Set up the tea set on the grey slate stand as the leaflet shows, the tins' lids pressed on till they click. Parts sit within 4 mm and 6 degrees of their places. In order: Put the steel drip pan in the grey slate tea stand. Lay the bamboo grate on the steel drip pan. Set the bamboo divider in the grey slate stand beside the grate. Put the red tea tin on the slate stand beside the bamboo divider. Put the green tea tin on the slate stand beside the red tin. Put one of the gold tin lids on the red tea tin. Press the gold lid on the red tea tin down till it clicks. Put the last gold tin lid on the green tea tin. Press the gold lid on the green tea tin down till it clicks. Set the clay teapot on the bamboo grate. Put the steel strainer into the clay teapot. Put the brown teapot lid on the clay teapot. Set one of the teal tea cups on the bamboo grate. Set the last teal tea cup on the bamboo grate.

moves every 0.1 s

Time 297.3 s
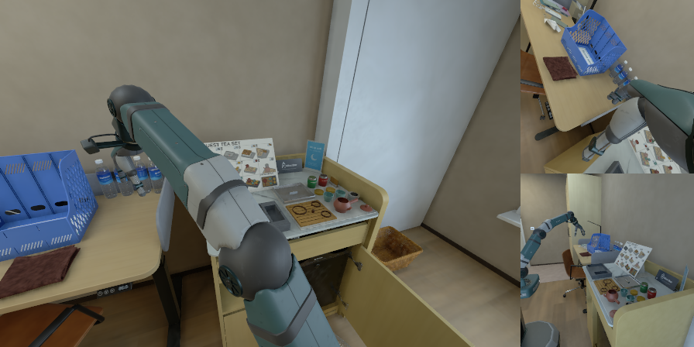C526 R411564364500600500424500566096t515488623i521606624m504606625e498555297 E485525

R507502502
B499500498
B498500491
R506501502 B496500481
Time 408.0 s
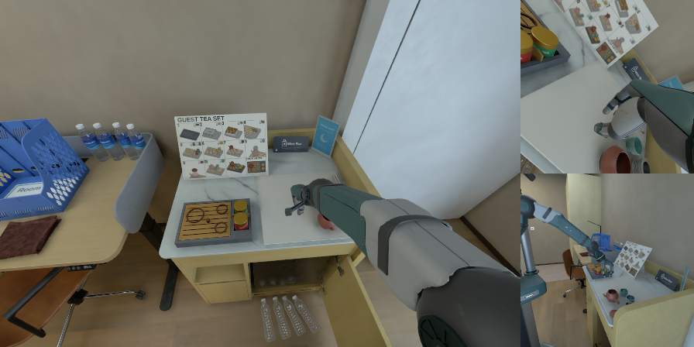C545 R533648354508600498485503599012t515528625i515566625m506543574e541547253 E560545

R557502491498515503500
R557502491499515503500
R554501492499514502500
R551501492499514502500
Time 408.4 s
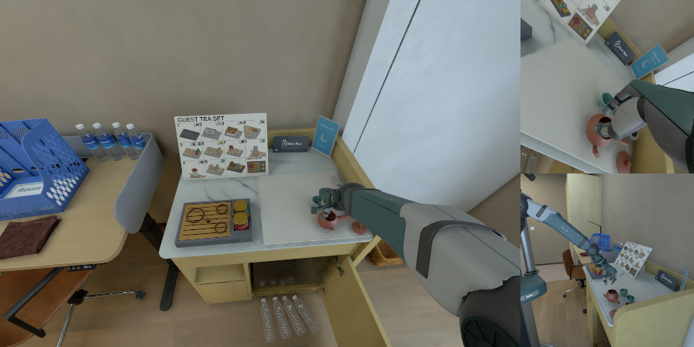C545 R555649350503600495506505600012t515528625i515566625m506543574e547546251 E560545

R545502493499512502500
R539502493499511502500
R531501494499508501500
R524500496500506501500
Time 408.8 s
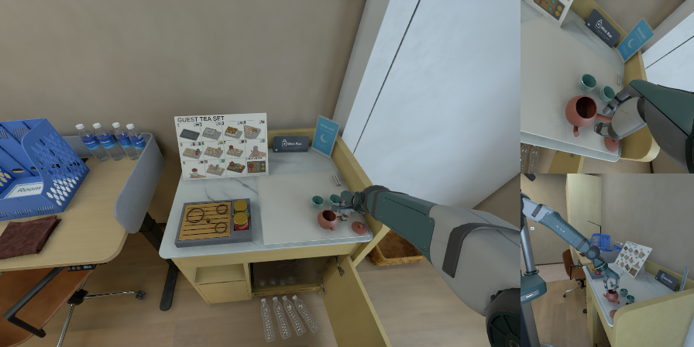C545 R570649348499600493521507597012t515528625i515566625m506543574e552546250 E560545

R515500498500504500500
hold
R502500499500500500500
hold
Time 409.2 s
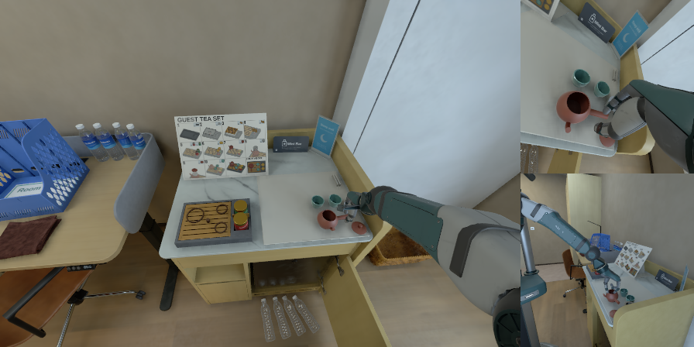C545 R574650347498600493525507597012t515528625i515566625m506543574e554546250 E560545

hold
Rt500498500i500504501m500500502
Rt500488502i500515503m499502516
Rt500474501i502525502m498514536
Rt500466499i505531499m497548547
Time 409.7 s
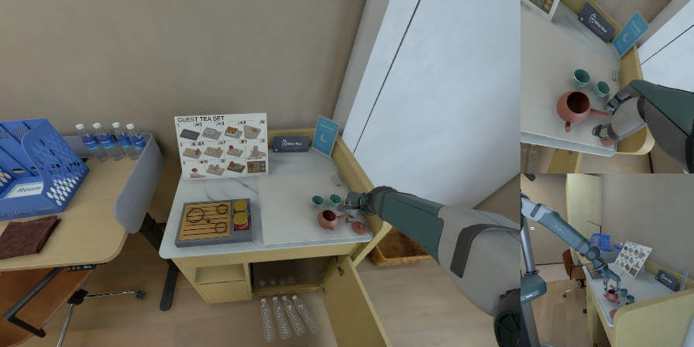C545 R574649347498600493524507597030t515517626i515579628m506544590e554546250 E560545

Rt500470497i507526497m498558536
Ri507517497m502544516
Rm503526501
hold
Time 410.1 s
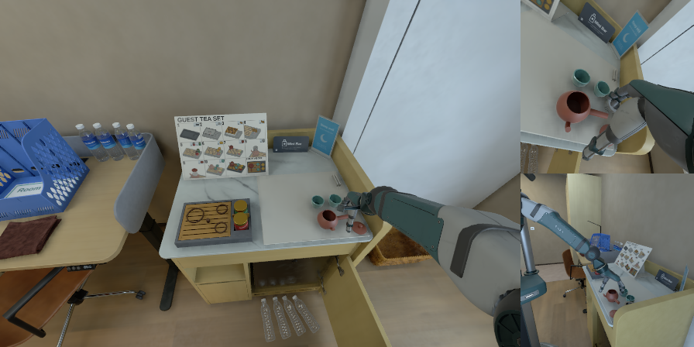C545 R574649347498600493524507597096t515488623i523605625m506600626e554546250 E560545

hold
Rm500502500
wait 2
R500501500t500504501i500498500m500499500
R500508500t500507502i500496501
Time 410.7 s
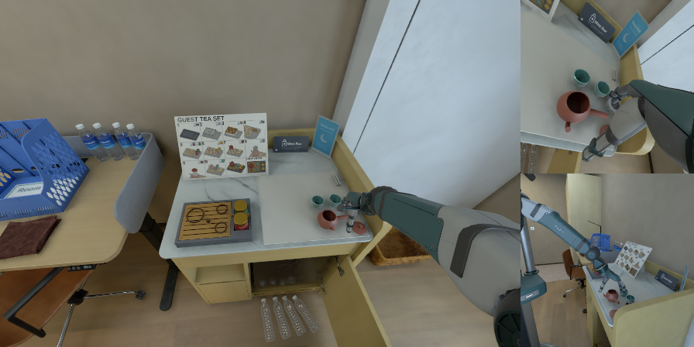C545 R574650347498600493524507597096t515488623i524605624m506606625e554546250 E560545

R499516500t500510503i500494502m500496501
R499522500t500501501i500498501m500496500
R500523499
R501519495
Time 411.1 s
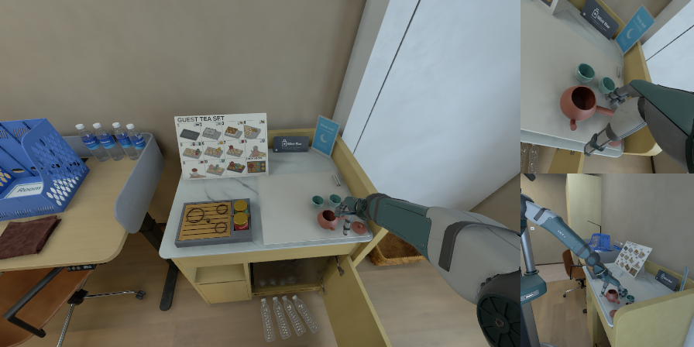C545 R574657347498600493524507597094t515493625i524601626m506602625e554549254 E560545

R503515489500501500500
R506508481500502500500
R507502475500503500500
R506499472
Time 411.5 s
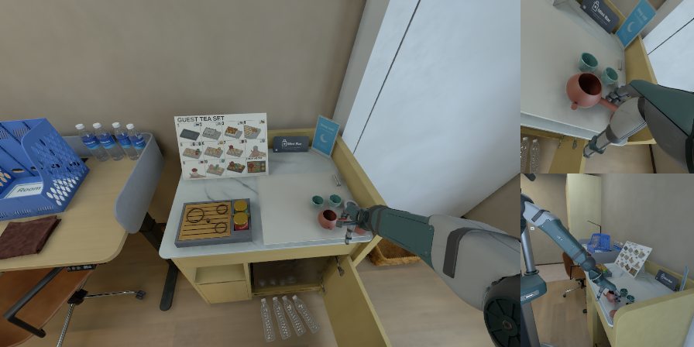C545 R575662340498600493527507596095t515492624i524602626m506602625e555548252 E560545

R502498471500502500500
R497499471
R493499472
R489499474499499500500
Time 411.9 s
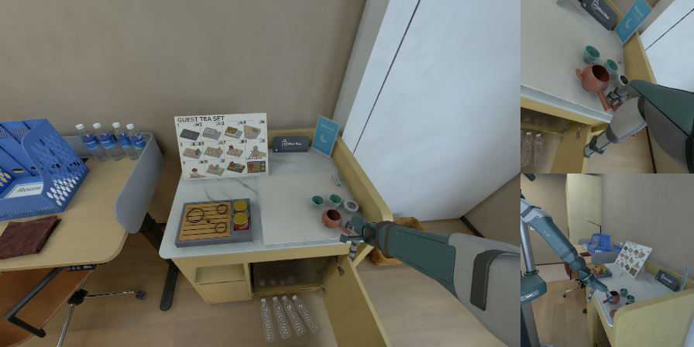C545 R574661328498600494529507596095t515492624i524602626m506602625e554543244 E560545

R485499477499498500500
R480499480500496500500
R478500484500496500500
R480500489500496500500
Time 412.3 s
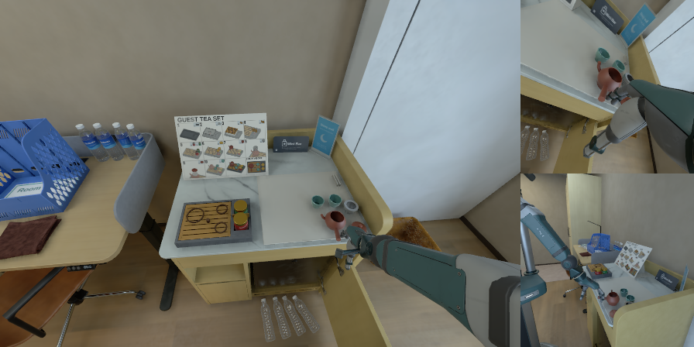C545 R567661320498600494524506597095t515492624i524602626m506602625e551540238 E560545

R484499494499496500500
R490500497
hold
hold
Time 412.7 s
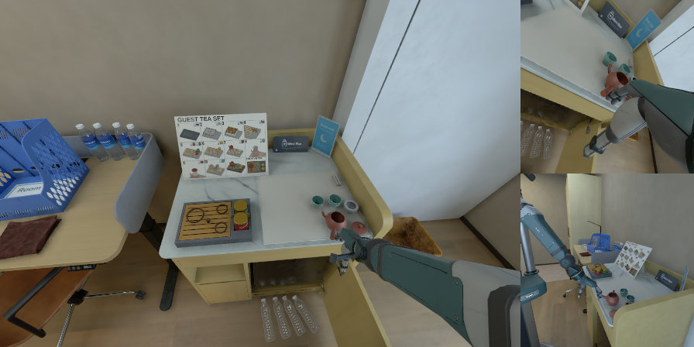C545 R563661318499600493521507598095t515492624i524602626m506602625e549539237 E560545

hold
hold
hold
R499499501
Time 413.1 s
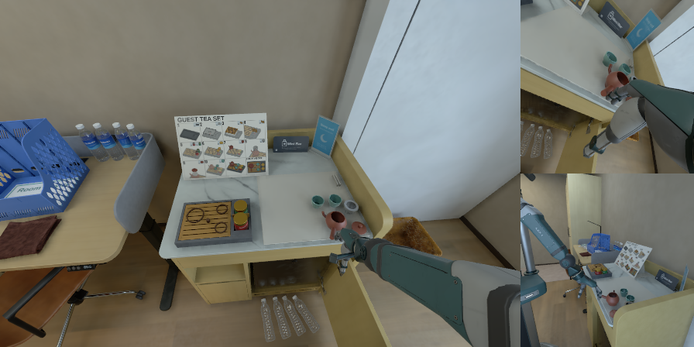C545 R563661318499600493521507598095t515492624i524602626m506602625e549539237 E560545

hold
hold
hold
R495500500501499500500
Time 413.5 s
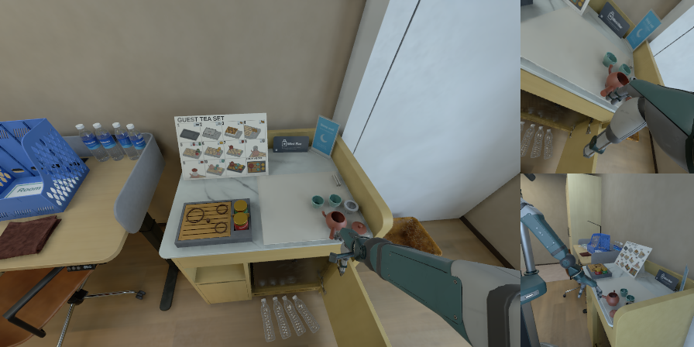C545 R563661318499600493521507598095t515492624i524602626m506602625e549539237 E560545

R490500501501498500500
R488500501500497500500
R490500501
R495500499
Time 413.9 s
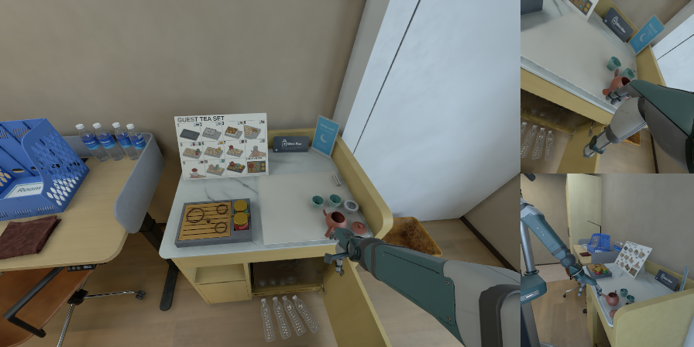C545 R558661319499600493518507598095t515492624i524602626m506602625e548539237 E560545

R500498498
R502491499
R502484503t500502500i500498500
R505479514501500500500t500505501m500497500
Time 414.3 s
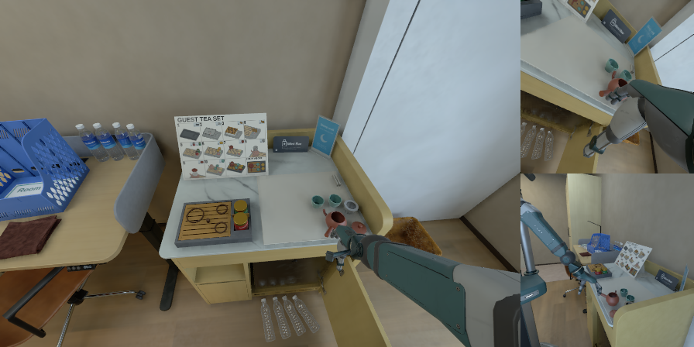C545 R559656320499600493518507598093t515493624i524600626m506602625e548538234 E560545

R508480525502500499500t500503500i500498500
R512488536502500499500t500504501
R514495542502501499500t500499500i500501500
R514500542502501499500t500499500i500499500
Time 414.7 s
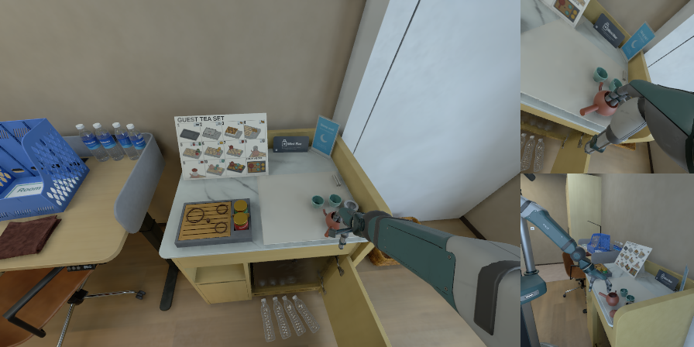C545 R564652335500600496518504598089t515496625i524600626m506599625e549541240 E560545

R513502538503500499500i500499500
R511502533503500499500
R509502528
R507502521502500499500
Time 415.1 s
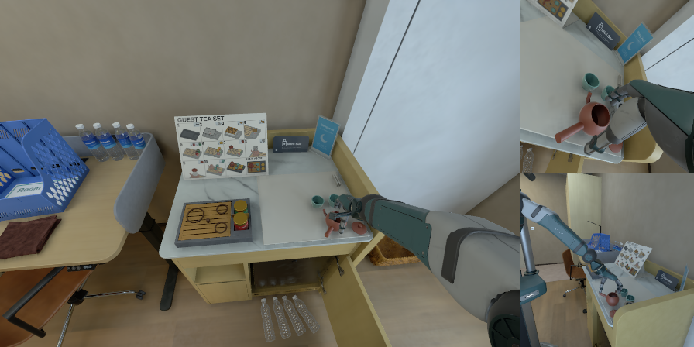C545 R568653348501600498519502598089t515495625i524598626m506599625e552546250 E560545

R505501515
R503500508
hold
hold
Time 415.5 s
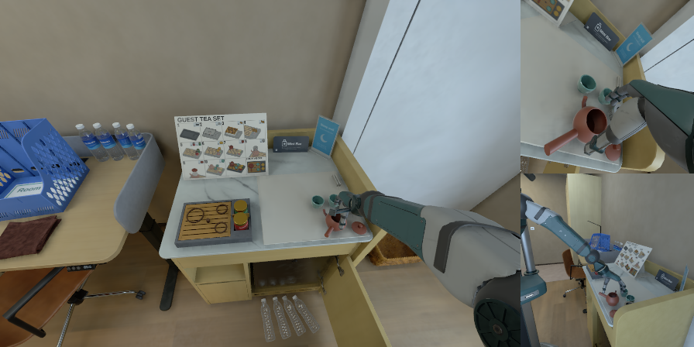C545 R569653351502600499518500598089t515495625i524598626m506599625e552548253 E560545

hold
hold
R499508501500496497500
R499517502500493495500
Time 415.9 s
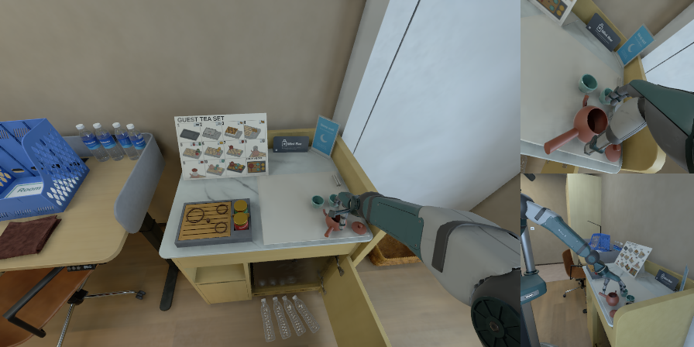C545 R569655351504600500515500599089t515495625i524598626m506599625e552548254 E560545

R499522502500495496500
R500523500
R500519499500499500500
R500514499t500504500i500496500m500495500
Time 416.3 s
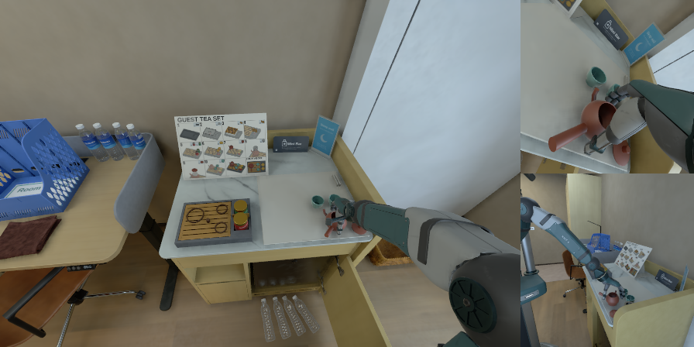C545 R569663351507600500511500599089t515495625i524598626m506599625e553551258 E560545

R500508500500500500500
R500504500i500496500m500495500
Rt500503499i500497499m500495500
Rt500503500i500497500m500495500
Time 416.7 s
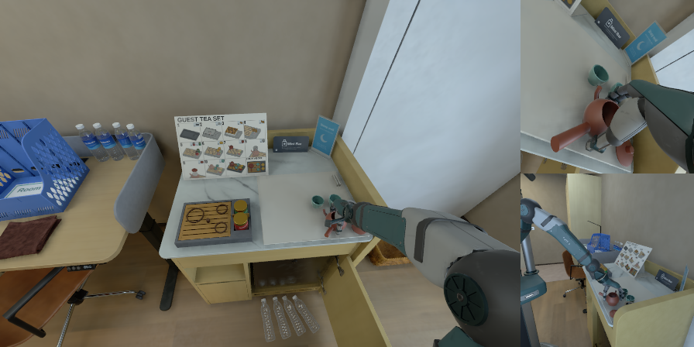C545 R569665352507600500512500599078t515500625i523593625m506593625e553552259 E560545

Rt500503500i500496500m500495500
Rt500505500i500494500m500495500
Rt500501500i500496500m500499500
Ri500501500
Rt500508501i500498501m500497500
Rt500516500i500495500m500493499
R500498500t501520500i500491500m500490499
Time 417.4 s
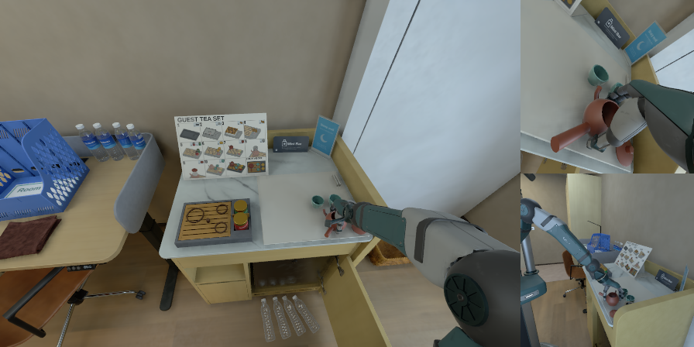C545 R569665352506600500512500599073t515502625i524590626m506590625e553552259 E560545

R499489500
R497478500500499500500t501518500i499490500m500489499
R488467500500498500500
R478463501500496500500
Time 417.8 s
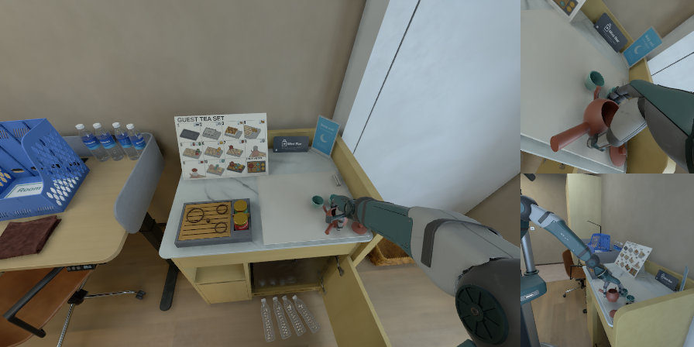C545 R568659351507600500511500599071t515503625i524589626m506589625e552549255 E560545

R464466502500493500500t501519499
R453474502500491500500
R447482502500490500500
R444489502500490501500
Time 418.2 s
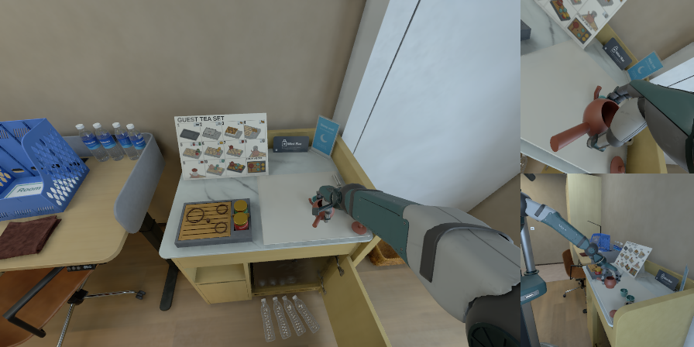C545 R550646353507600501498499600071t515503624i524589626m506589625e546545250 E560545

R442494502500489501500
R441496503500489501500
R441498503500489501500
R441499502499490501500
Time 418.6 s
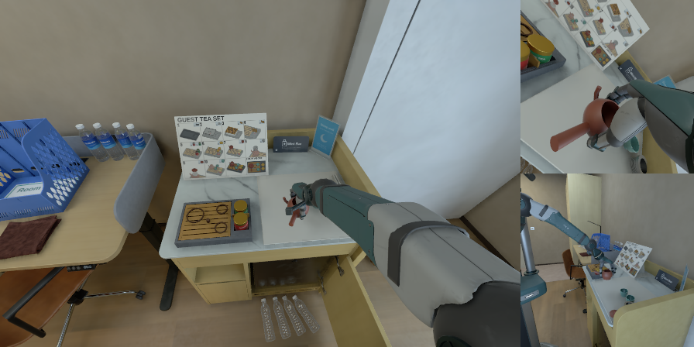C545 R527644354506600502483499599071t515503624i524589626m506589625e539546250 E560545

R441499502500490501500
R442499502500490501500
R442499501500490500500
R441499501500490500500
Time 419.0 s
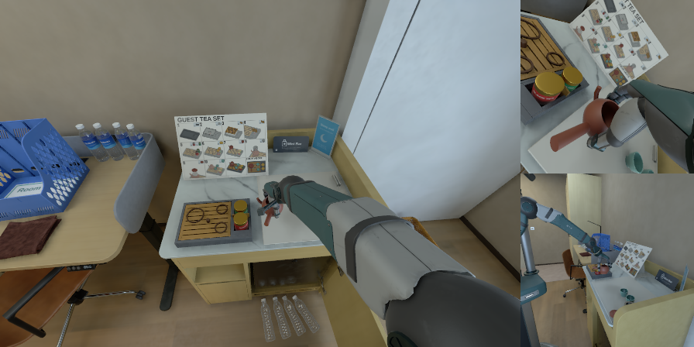C545 R504644355506600502469500595071t515503624i524589626m506589625e532548253 E560545

R441498502500490501500
R442499501500491501500
R442499501500491501500
R442499501500491501500
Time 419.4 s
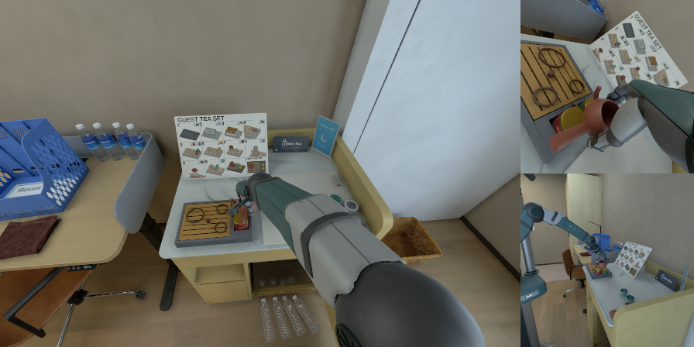C545 R480644356505600502457500590071t515503624i524589626m506589625e523552257 E560545

R442499502500492501500
R442499502500492501500
R442500501500492501500
R443502501501492501500
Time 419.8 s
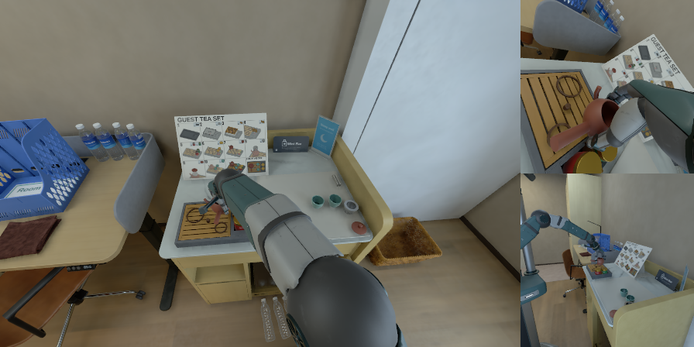C545 R457644357504600502446500584071t515503624i524589626m506589625e513560261 E560545

R446505501501493501500
R450508501500494501500
R458512500500495501500
R467515500500496501500
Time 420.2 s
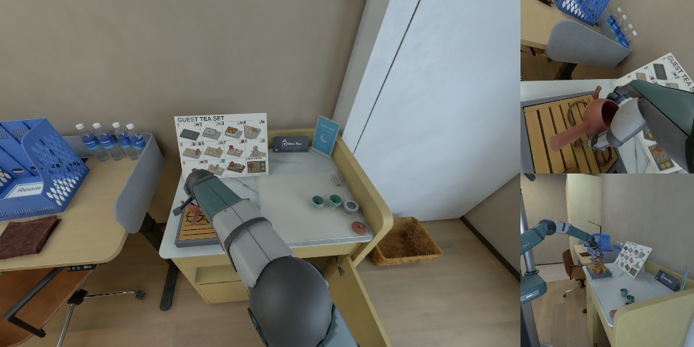C545 R437647358504600503439500579071t515503624i524589626m506589625e503571265 E560545

R481516500
R490515500
R497508500
R499503499
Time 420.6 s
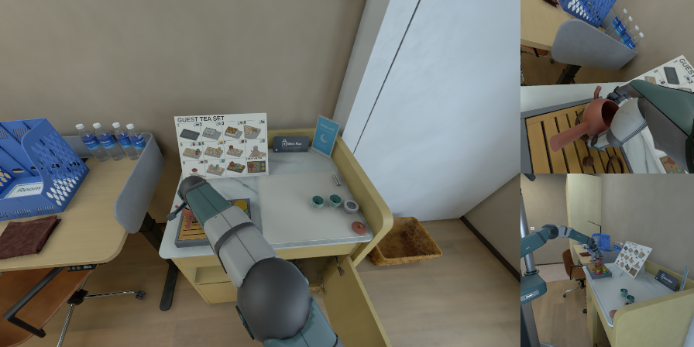C545 R431653358503600503437500578071t515503624i524589626m506589625e500577267 E560545

hold
hold
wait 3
R501498499
hold
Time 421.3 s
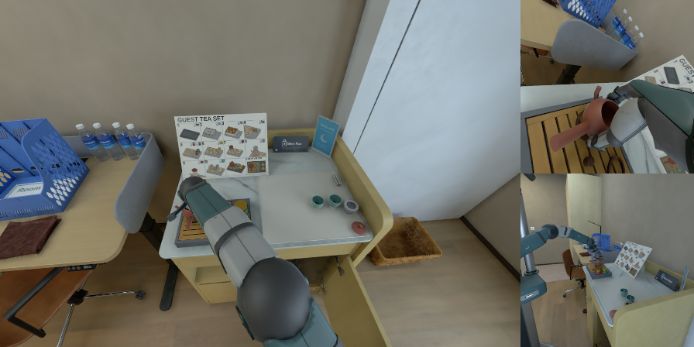C545 R431653358503600503438499578071t515503624i524589626m506589625e500576267 E560545

hold
hold
R500500500
R501502500
R501504500
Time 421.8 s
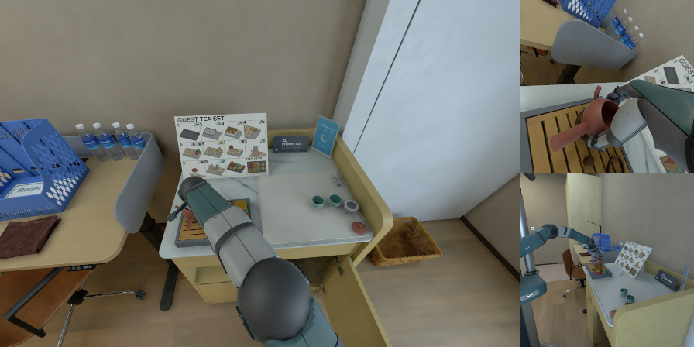C545 R431654358503600503438499578071t515503624i524589625m506589625e500576267 E560545

R501505500
R500505499
R500505499
R500506499
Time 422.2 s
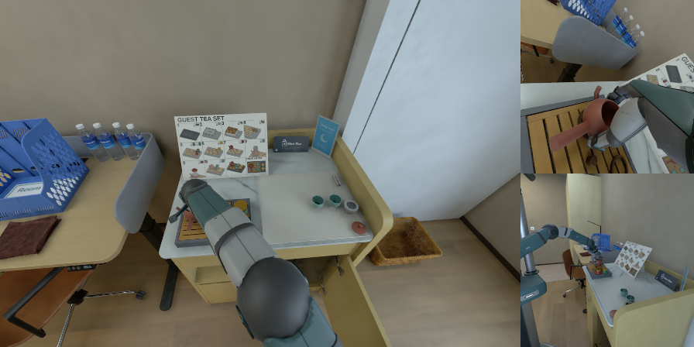C545 R431656358503600503438499578071t515503624i524589625m506589625e500577268 E560545

R501505500t500510500i499495500m500494499
Rt500501500i500499500m500499500
R500499500t500498500i500502500m500502500
Rt500496500i500504500m500504500
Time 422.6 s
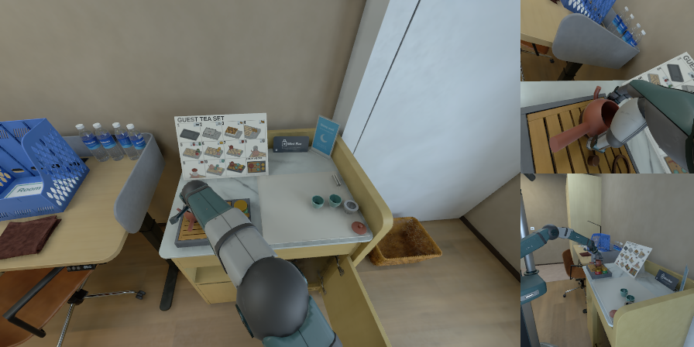C545 R432657358503600503438499578073t515501624i524589625m506590625e500577268 E560545

Rt500494500i500508500m500508500
Rt500494500
Rt500497500
R501495500
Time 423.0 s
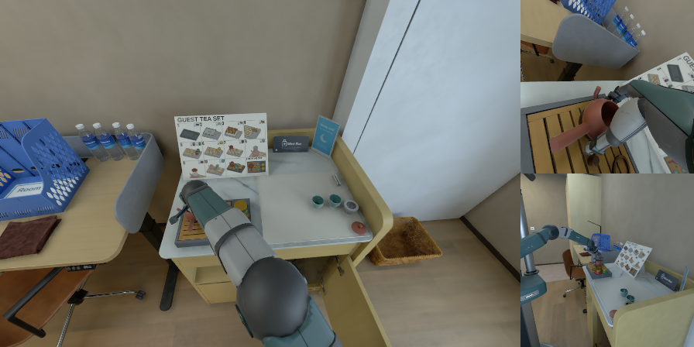C545 R432657358503600503438499578087t515495624i524597626m506597625e500577268 E560545

R502485500t500501500
R507474500499501500500t500511500i500490500m500495500
R518467501499502500500
R532471502500504500500t500505500i500496500m500495500
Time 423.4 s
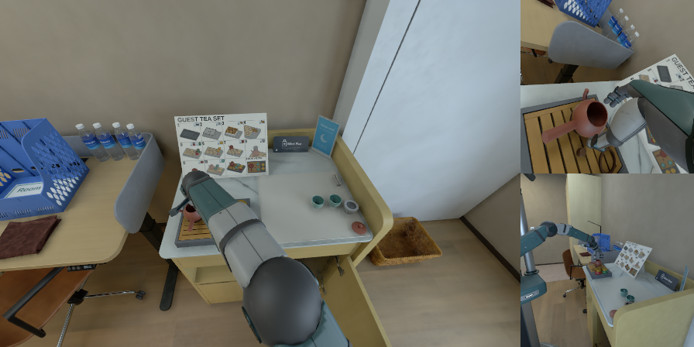C545 R437647359503600503439500580072t515504624i524589626m506593625e502573266 E560545

R546482503500506500500t500503500i500498500m500495500
R554494503499508500500i500499500m500495500
R557501504499509500500t500505500m500499500
R558504504500509500500t500501500m500498500
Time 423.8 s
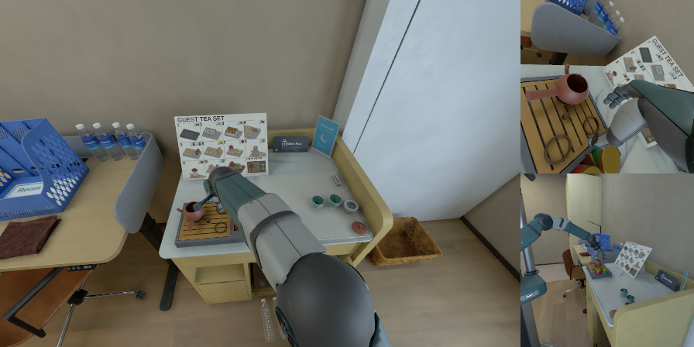C545 R458644360503600502449500586067t515507624i524588626m506589625e512562263 E560545

R559505505500509500500t500506500i500498500m500497500
R559504505500509500500t500499500i500499500m500498500
R558504505499509500500
R558504504499510500500
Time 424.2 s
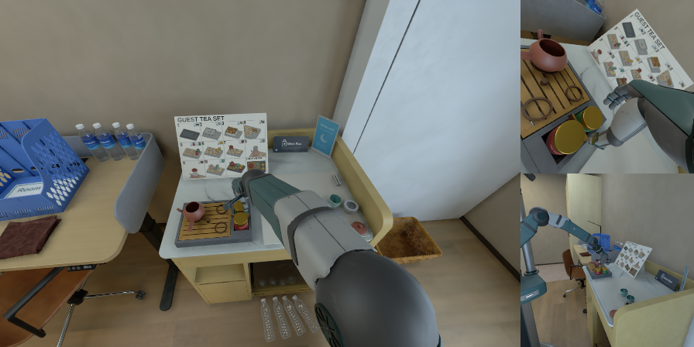C545 R481646361503600501461500592065t515507624i524587626m506587625e522556261 E560545

R559505504500510500500
R559505505500510500500
R559505504500510500500
R560504504500510500500
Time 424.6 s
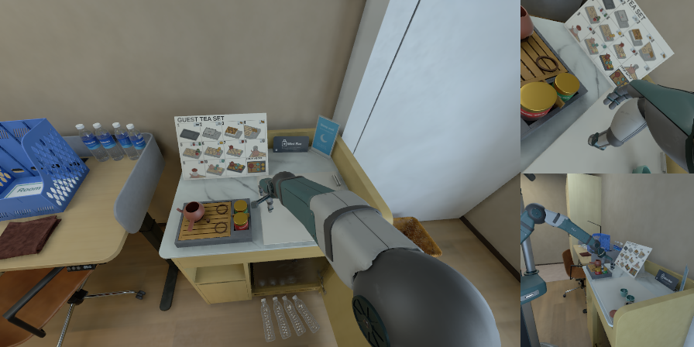C545 R505648363503600501475500597066t515507624i524587626m506587625e530553260 E560545

R560504504500510500500
R559504505499511500500
R559505505499511500500
R559505504500510500500
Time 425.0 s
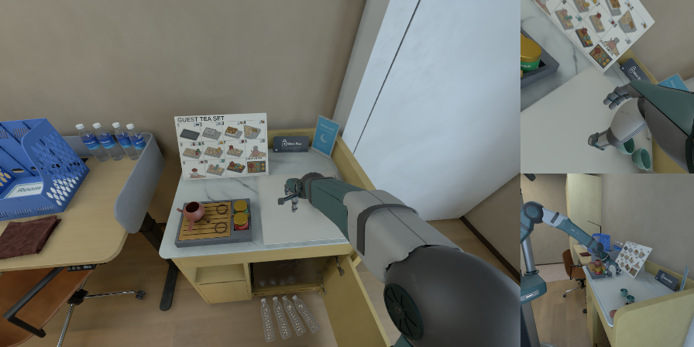C545 R529650365502600500490500600066t515507624i524587626m506587625e538553260 E560545

R560504504500510500500
R560504504500511500500
R560504504500511500500
R559505503500510500500
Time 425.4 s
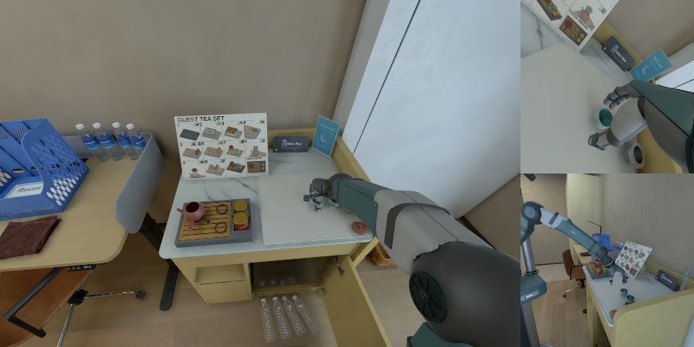C545 R552652366502600500506500600066t515507624i524587626m506587625e546554262 E560545

R559505503500510500500
R558505503500510500500
R556504503500510500500
R551504503501508500500
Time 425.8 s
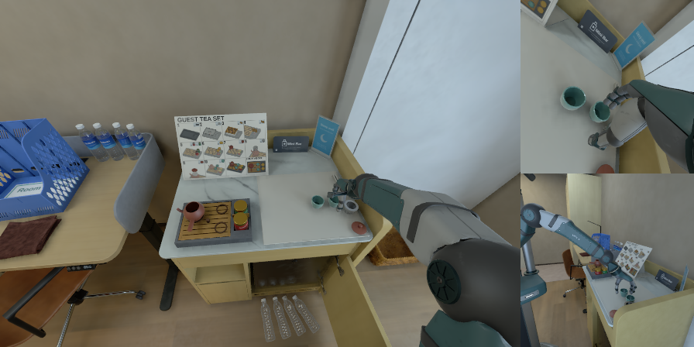C545 R575654367501600499520501598066t515507624i524587626m506587625e555557264 E560545

R544503503501507500500
R536503502500506500500
R528502501500504500500
R518501500500502500500
